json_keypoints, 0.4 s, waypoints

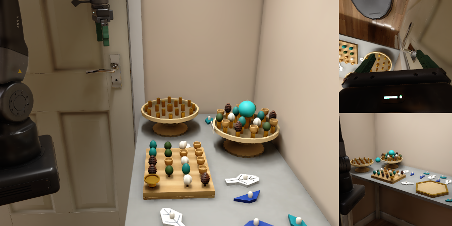R 411 279 353, 0 0 -100, 0 100 0, 110. Base. Camera 175 -961 559, 35 85 -39, 92 -39 -1
{"arm": {"points": [410.5, 279.1, 473.1, 410.8, 213.6, 353.4, 410.7, 343.6, 352.9]}, "base": [0.0, 0.0, 0.000]}

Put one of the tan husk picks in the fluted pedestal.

{"arm": {"points": [414.6, 273.3, 473.2, 414.4, 208.3, 353.2, 414.4, 338.3, 353.2]}, "base": [26.7, -47.6, 0.000]}
